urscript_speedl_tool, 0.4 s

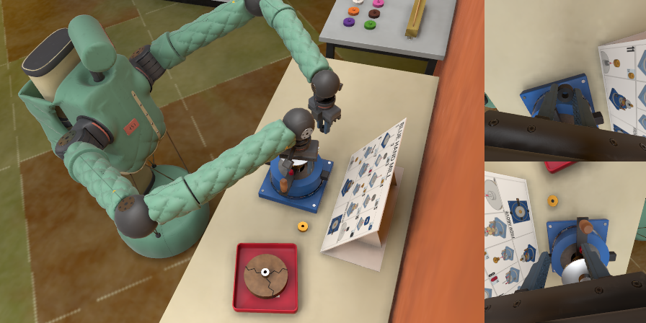R 50 1052 739, 0 100 0, -98 0 21, 53. L 153 1122 956, 1 100 0, 60 0 -80, 24. Base. Camera 1288, -10 80 59, 99 12 0

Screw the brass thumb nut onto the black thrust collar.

speedl(in_tool([0.118, -0.026, 0.105, 0.00, 0.00, -0.72]), a=5) # right
rq_move(133) # right
speedl(in_tool([-0.184, 0.033, -0.155, 0.00, 0.00, 0.00]), a=5) # left
rq_move(255) # left
set_base([0.000, 0.000, 0.000])
